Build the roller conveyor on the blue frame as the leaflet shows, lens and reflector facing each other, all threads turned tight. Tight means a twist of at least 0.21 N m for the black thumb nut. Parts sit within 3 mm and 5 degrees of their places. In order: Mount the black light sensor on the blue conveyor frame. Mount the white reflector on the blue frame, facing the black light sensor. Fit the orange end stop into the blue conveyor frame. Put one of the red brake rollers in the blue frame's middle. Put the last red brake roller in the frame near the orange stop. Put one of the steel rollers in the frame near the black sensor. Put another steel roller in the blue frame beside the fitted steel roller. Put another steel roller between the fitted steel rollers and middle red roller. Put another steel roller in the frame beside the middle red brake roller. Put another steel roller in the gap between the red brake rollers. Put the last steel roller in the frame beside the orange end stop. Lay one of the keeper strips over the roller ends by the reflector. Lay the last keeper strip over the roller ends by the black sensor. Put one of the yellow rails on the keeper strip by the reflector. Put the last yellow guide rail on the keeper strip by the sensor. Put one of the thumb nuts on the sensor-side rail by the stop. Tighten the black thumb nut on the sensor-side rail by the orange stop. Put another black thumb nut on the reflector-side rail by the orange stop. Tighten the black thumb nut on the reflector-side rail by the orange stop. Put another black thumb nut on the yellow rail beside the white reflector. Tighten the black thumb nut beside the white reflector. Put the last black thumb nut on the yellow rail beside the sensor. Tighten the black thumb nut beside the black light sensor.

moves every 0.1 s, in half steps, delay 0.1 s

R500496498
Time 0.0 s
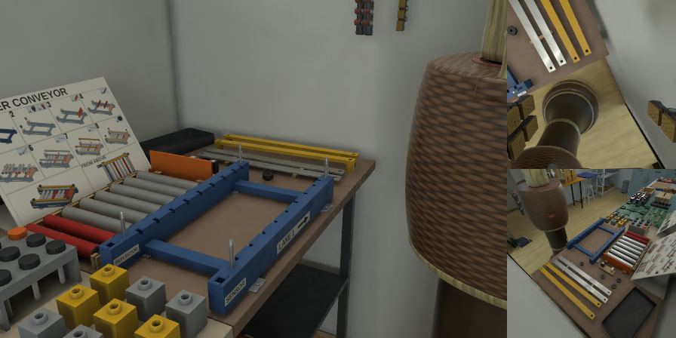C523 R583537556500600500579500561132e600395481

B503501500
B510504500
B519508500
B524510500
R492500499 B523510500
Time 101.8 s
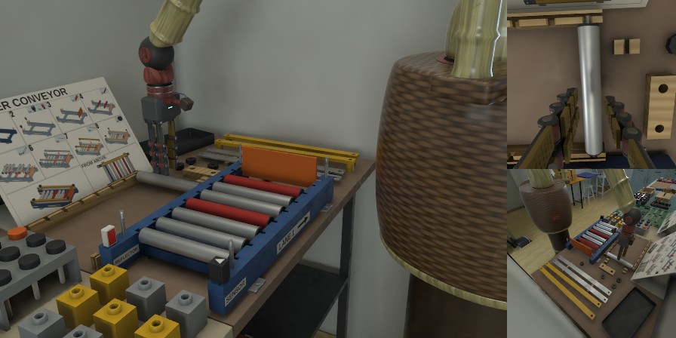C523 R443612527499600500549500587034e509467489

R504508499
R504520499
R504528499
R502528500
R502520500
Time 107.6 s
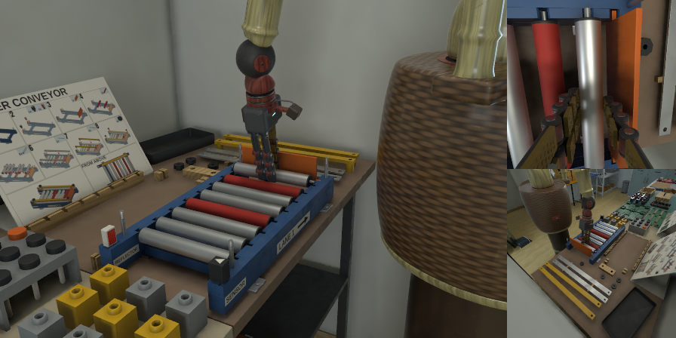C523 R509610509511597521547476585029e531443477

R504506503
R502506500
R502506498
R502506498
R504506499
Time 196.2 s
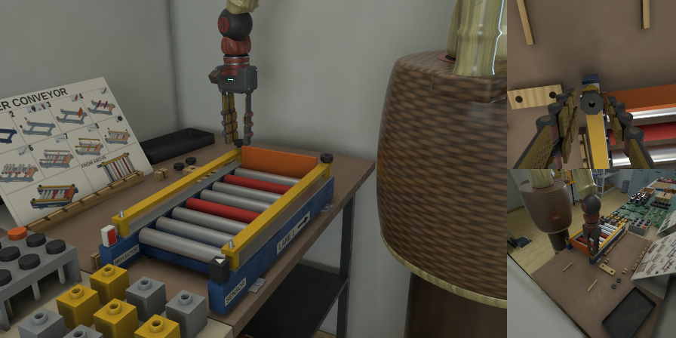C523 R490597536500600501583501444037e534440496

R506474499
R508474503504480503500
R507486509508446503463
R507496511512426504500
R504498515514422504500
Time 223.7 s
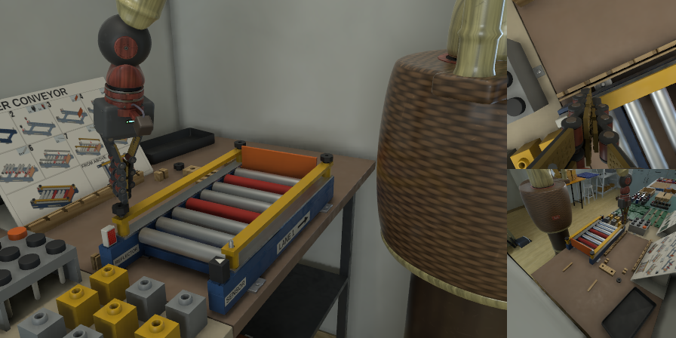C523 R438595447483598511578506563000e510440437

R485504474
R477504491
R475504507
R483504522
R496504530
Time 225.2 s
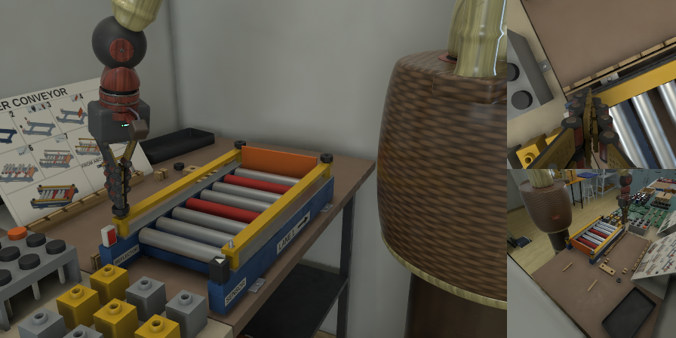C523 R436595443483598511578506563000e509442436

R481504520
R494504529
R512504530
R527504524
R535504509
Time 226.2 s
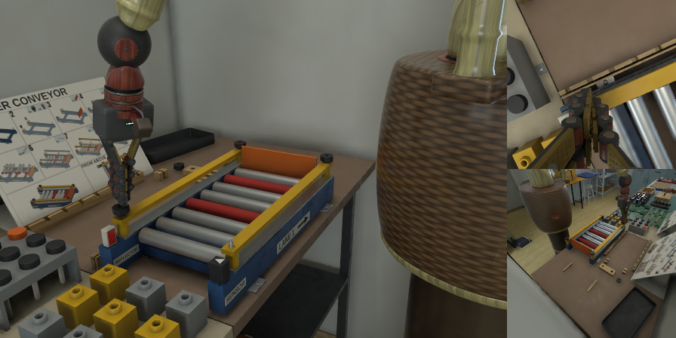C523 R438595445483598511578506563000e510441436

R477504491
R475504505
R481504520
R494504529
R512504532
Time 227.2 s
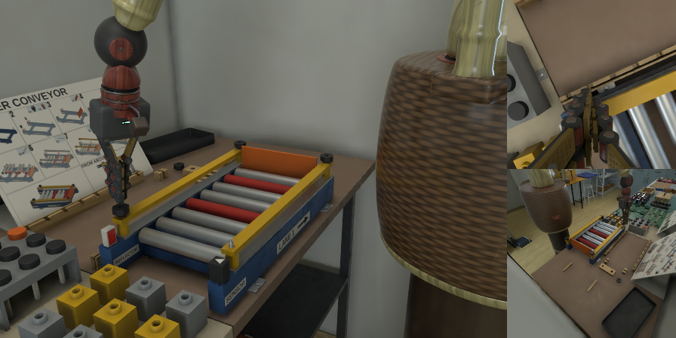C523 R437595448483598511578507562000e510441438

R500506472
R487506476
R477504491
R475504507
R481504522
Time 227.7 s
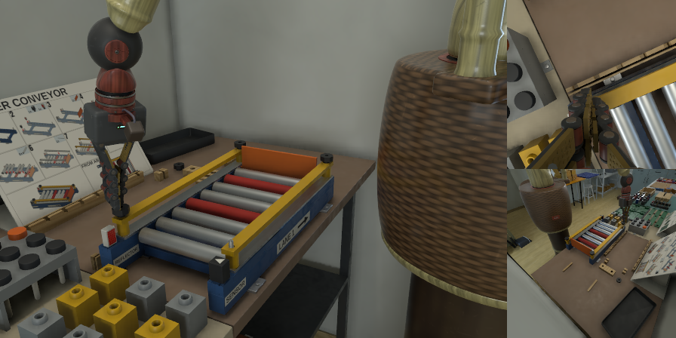C523 R435596443484598511578506563000e509443436

R496504530
R512504530
R527504524
R535504509
R537504497
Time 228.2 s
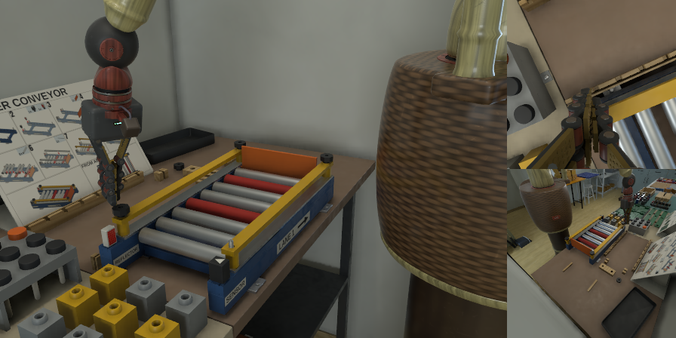C523 R434596449483598511578507562000e509442439

R527504494
hold
hold
hold
R508506487
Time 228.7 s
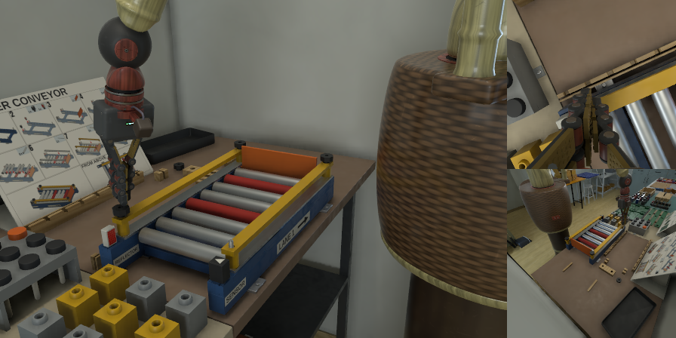C523 R438596448483598511578506562000e510441439

R507506475
R500506470
R487506476
R477506491
R475506505
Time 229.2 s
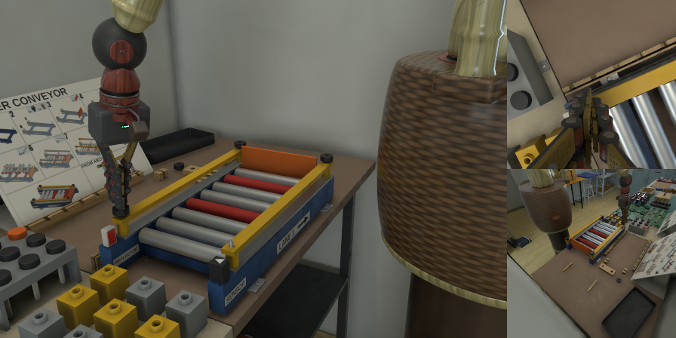C523 R436596443484598512578506563000e509443436

R481506520
R494506529
R512506532
R527506524
R537506509
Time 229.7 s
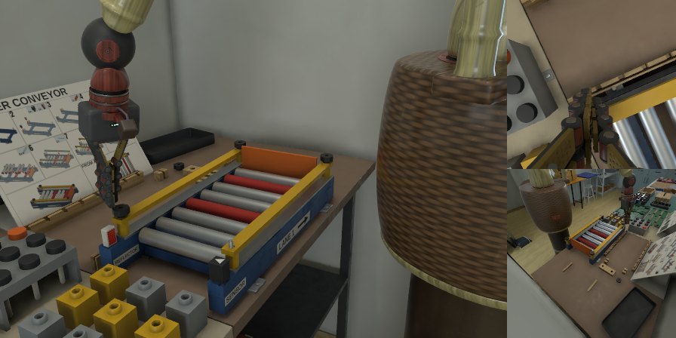C523 R433596448483598511578507562000e508443439

R539506495
R529506480
R516506472
R500506472
R487506478
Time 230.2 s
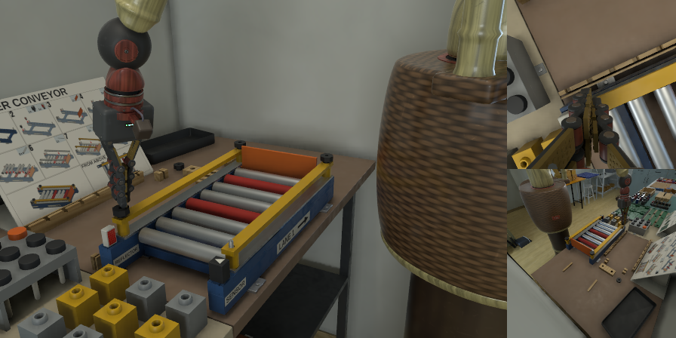C523 R438596445483598511578506563000e510442436

R479506491
R475506505
R483506520
R494506529
R512506532
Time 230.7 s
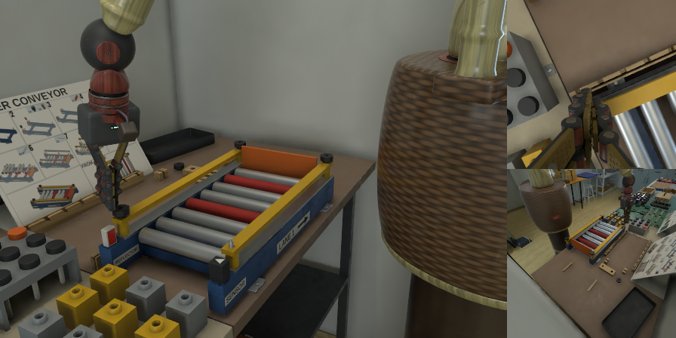C523 R432596445484598511578506563000e507444438

R525506526
R535506511
R539506495
R529506482
R518506472
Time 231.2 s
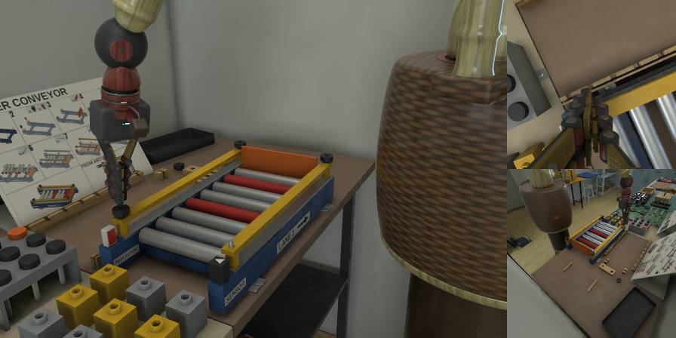C523 R436596448482598511578507562000e510442439

R502506472
R487506476
R477506491
R473506504
R481506520
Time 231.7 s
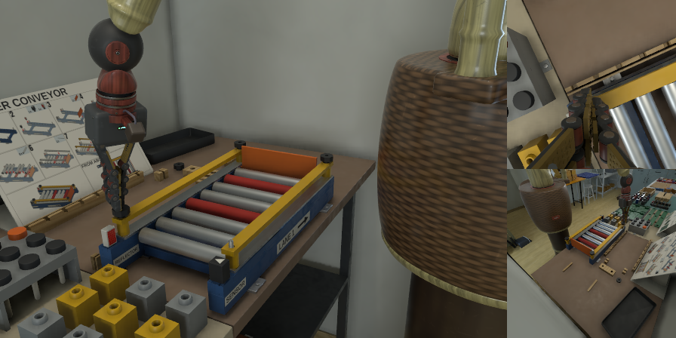C523 R435596443484598511578506563000e509443436

R488504529
R499496524
R505488511502500500537
R510486497499500496500
R516488486495500491500
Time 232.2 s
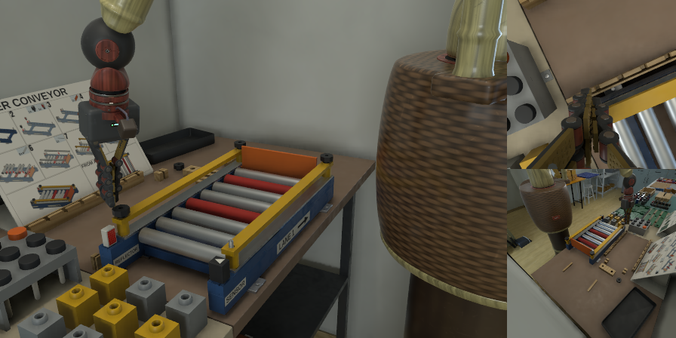C523 R432596447484598511578505563000e508444438

R521494483492500487500
R521496483488500484500
R518496484488500486500
R516496488489500488500
R511496491493500493500
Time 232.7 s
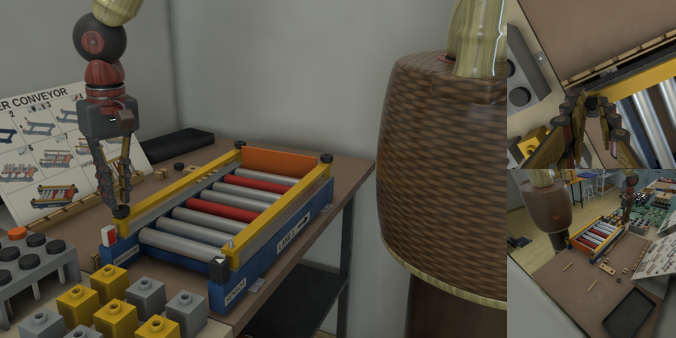C523 R437595443497600502578501562025e506444440

hold
hold
hold
R502504500
R502512500
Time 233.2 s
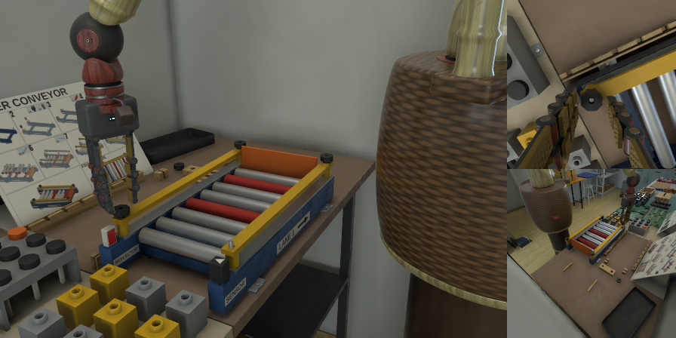C523 R438595442499600500578501562037e506445440

R504514501
R504508501500500500463
R502502500
hold
hold
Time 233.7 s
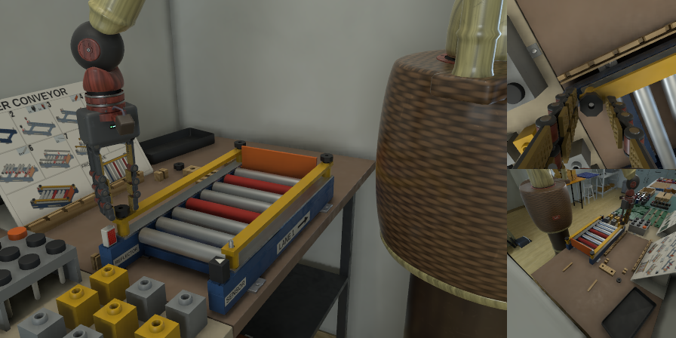C523 R437598442499600500578501562035e505447440

hold
R504496499
hold
hold
R504496499500504500500
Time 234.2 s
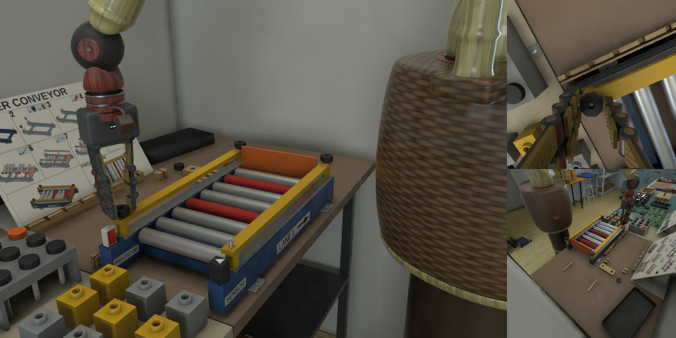C523 R437598442499600500578501562029e505447440

R504496499500526500500
R504496499500548500500
R504496499500558500500
R504496499500558500500
R504496499500544500500
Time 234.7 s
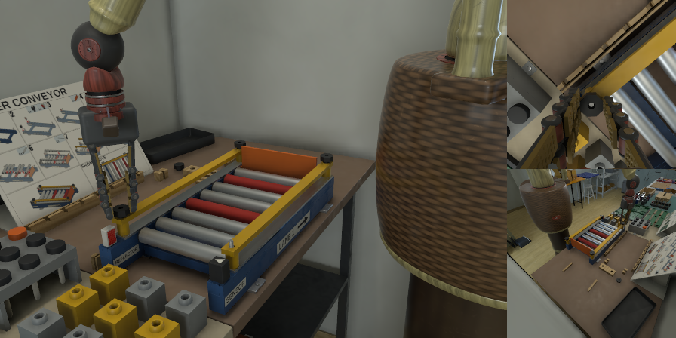C523 R438598442499600500596501528029e505447440

R504496499500530500500
R504496501500496500500
hold
hold
hold
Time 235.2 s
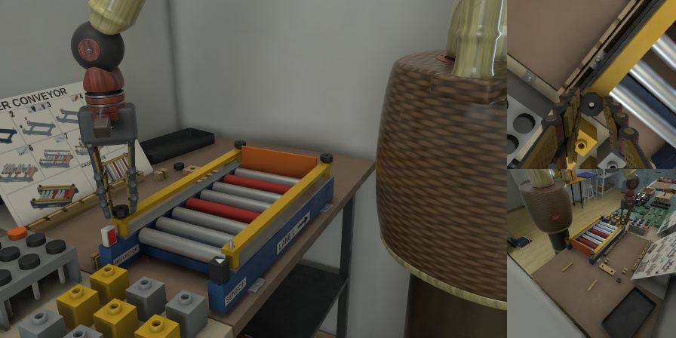C523 R438598442499600500597501523029e505447440

hold
R504496501500498500510
hold
hold
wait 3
R500496498
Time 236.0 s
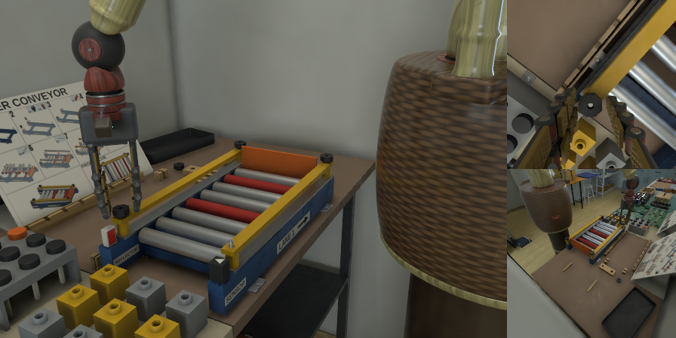C523 R438598442499600500597501523039e505447440

hold
hold
hold
R504478503
R505464511
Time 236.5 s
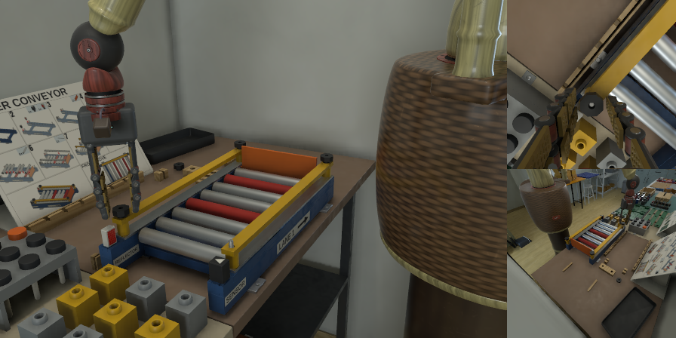C523 R438597442500600500597500523039e505446440

R505466539500502502500
R509480568
R506488590500504500500
R507494600
R508498604500504500500
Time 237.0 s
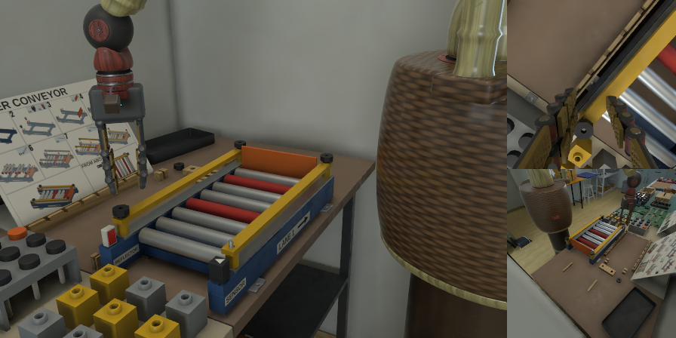C523 R439593461499600500598501521039e507443451

R508496604500504500500
R508494602502504500500
R508496602502504500500
R510496604502504500500
R508496604502504500500
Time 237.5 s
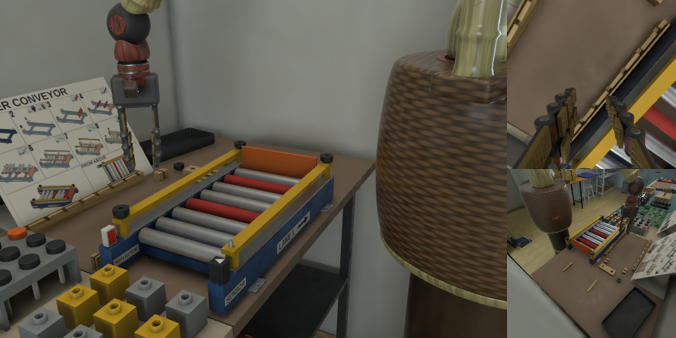C523 R440593490499600499599501517039e509446468

R506496604502504500500
R508498602502504500500
R508498602502504500500
R508498604502504500500
R510502604502504500500
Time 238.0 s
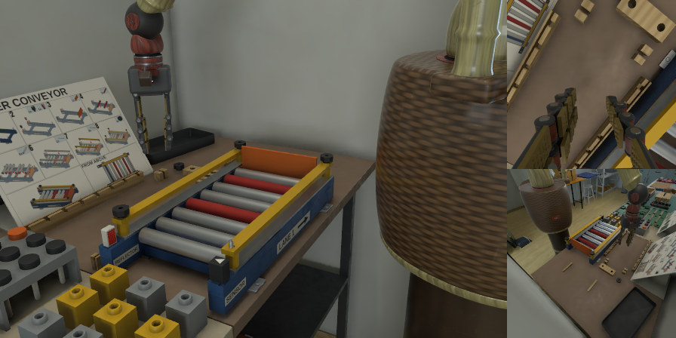C523 R441593516499600500599501514039e511450480

R508506604502504500500
R506512602502504500500
R507516600502504502500
R509524598502506502500
R509534594
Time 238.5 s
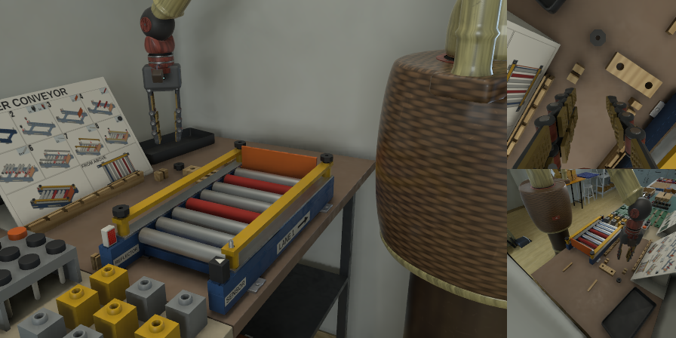C523 R443598548499600500600501509039e514466498

R507550584502504500500
R505560569502504500500
R504562545502504502500
R503554521
R503538506
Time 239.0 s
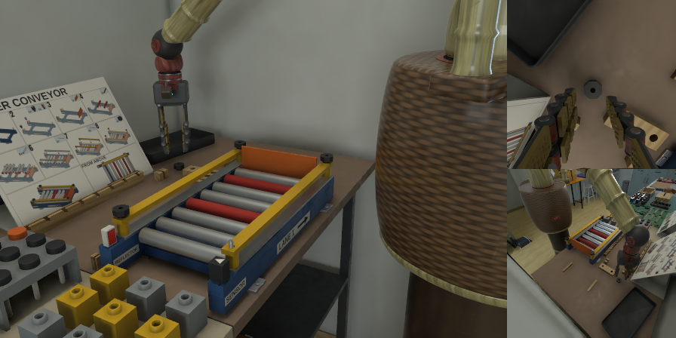C523 R444614564499600499600501506039e515489507

R504522499
R504506499
hold
R502496498
hold
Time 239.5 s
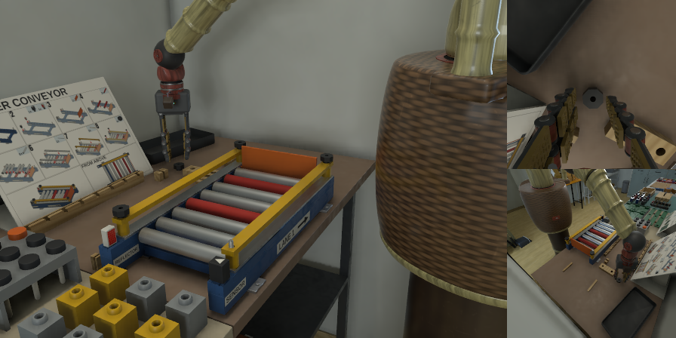C523 R444617565499600500600501506039e515492507

hold
R506502499
R508510499
R506518497
R504518499
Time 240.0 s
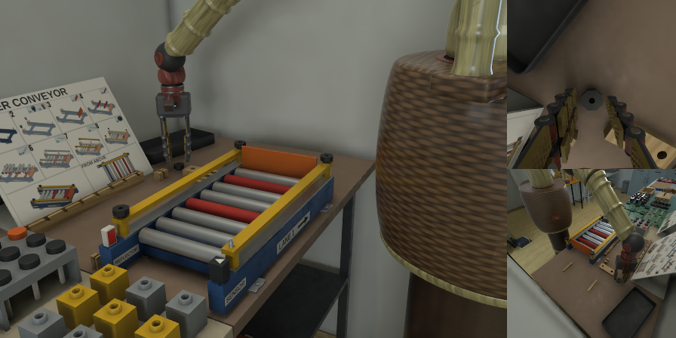C523 R444620565499600500600501506039e515495507

R505516497
R504506499
R504500499
hold
hold
